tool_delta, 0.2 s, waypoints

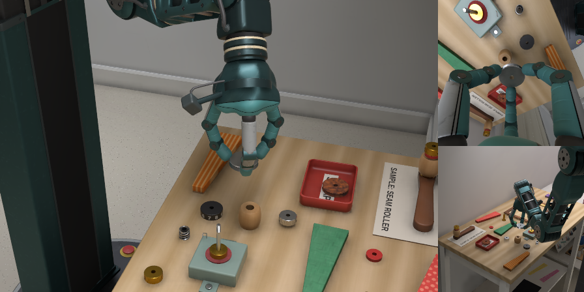R 39 585 837, 0 100 0, -8 0 100, 39, tips 0 -26 152, 25 14 152, -25 14 152. Base. Camera 707, 0 56 83, 100 0 0

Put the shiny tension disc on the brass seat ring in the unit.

R524448499500500519485t500507498i491495497m510495497 B500500500
